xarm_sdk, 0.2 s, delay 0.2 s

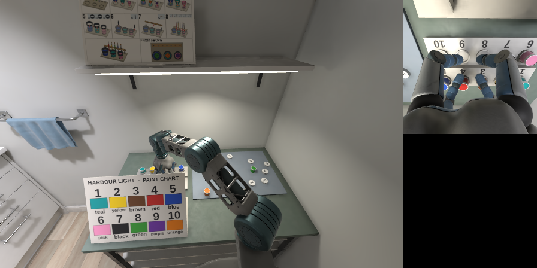R 567 356 879, 0 0 -100, 67 74 0, 46, tips 0 -33 157, 33 0 157, 0 33 157, -33 0 157. Base. Camera 28 162 1565, 81 -1 -59, -2 -100 0
arm.set_servo_cartesian([566.8, 356.2, 879.4, 179.8, 0.1, 138.0])
arm.set_gripper_position(246)
arm.move_thumb(0.0, -32.8, 157.2)
arm.move_index(32.8, 0.0, 157.0)
arm.move_middle(0.0, 32.7, 157.1)
arm.move_ring(-32.7, 0.0, 157.2)
base.move(0.0, 0.0, 0.0)

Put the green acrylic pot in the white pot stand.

arm.set_servo_cartesian([580.8, 255.4, 879.8, 180.1, 0.0, 138.0])
arm.set_gripper_position(247)
arm.move_thumb(0.0, -33.5, 157.1)
arm.move_index(33.4, 0.0, 157.0)
arm.move_middle(0.0, 33.3, 157.1)
arm.move_ring(-33.3, 0.0, 157.2)
base.move(-0.1, 0.0, 0.0)
